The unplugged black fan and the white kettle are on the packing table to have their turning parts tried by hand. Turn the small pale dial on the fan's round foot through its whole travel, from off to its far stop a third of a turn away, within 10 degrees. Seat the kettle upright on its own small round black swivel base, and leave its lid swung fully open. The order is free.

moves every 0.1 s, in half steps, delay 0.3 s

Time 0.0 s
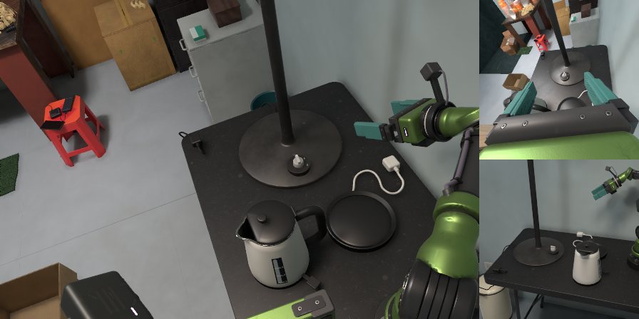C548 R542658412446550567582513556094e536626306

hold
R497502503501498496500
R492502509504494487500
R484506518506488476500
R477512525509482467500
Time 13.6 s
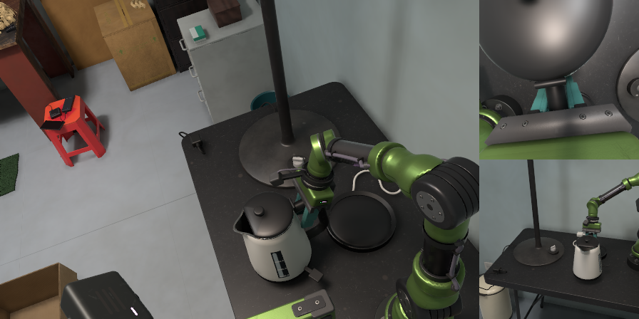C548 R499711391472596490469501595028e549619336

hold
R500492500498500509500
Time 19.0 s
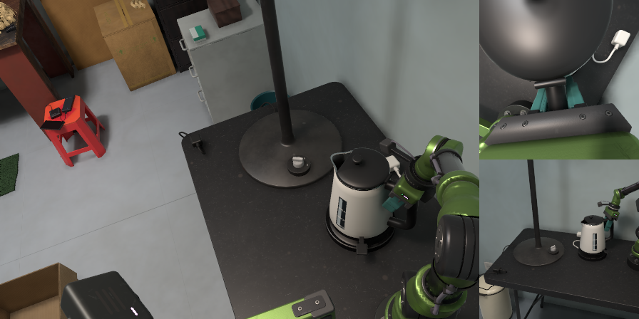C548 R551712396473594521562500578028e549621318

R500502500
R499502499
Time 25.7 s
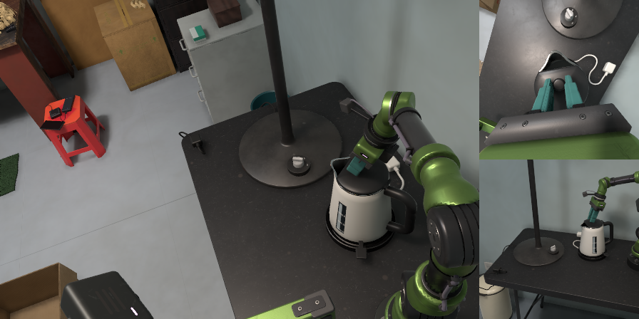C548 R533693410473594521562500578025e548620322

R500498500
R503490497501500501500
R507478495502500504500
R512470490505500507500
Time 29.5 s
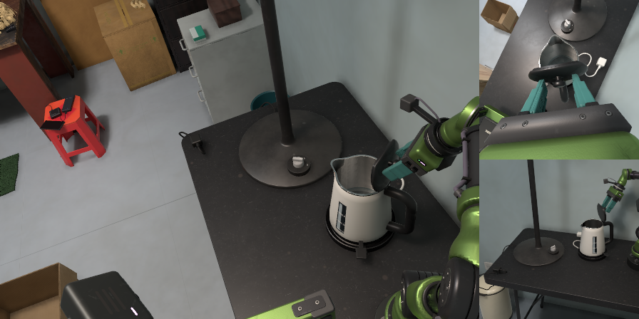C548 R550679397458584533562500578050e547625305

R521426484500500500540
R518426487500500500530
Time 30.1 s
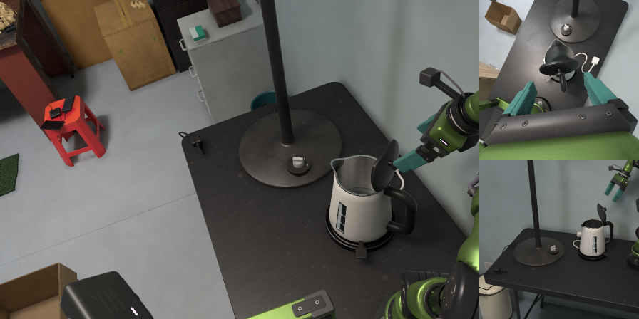C548 R556660392458585533562500578094e548625303

hold
hold
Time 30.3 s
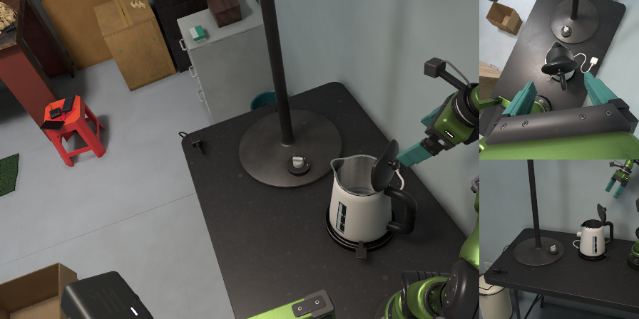C548 R556656392458585533562500578094e548625304

hold
hold
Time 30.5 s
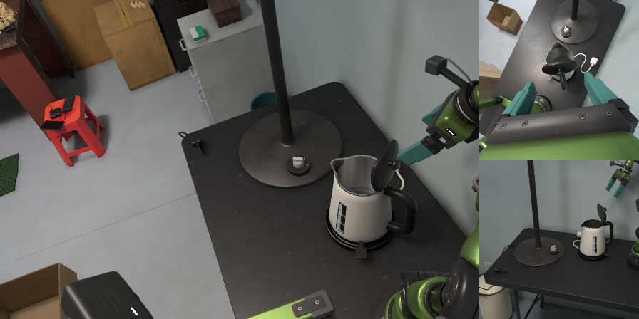C548 R556655392458585533562500578094e548625304

hold
hold
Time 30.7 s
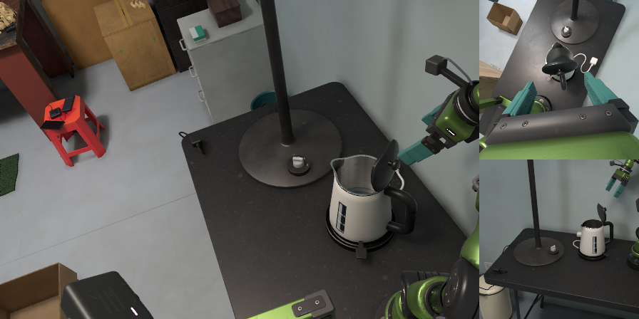C548 R556655392458585533562500578094e548625304

hold
hold
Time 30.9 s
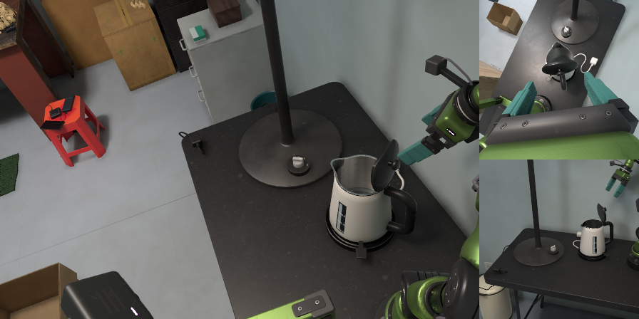C548 R556655392458585533562500578094e548625304

hold
hold
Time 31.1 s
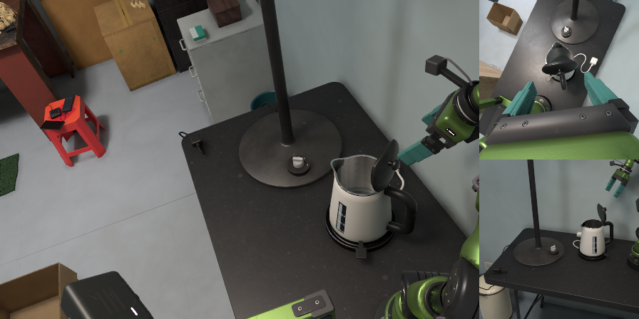C548 R556655392458585533562500578094e548625304

done
